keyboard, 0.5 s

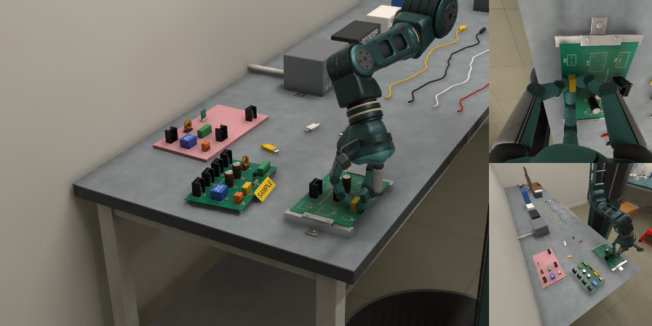R 179 724 1217, -8 100 4, -46 -7 89, 11, tips 0 -9 152, 15 9 154, -13 7 152. Base. Camera 763, -2 47 88, 100 4 0

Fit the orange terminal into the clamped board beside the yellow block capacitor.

> z12 thumb 0 -11 2 index 7 5 2 middle -5 3 2
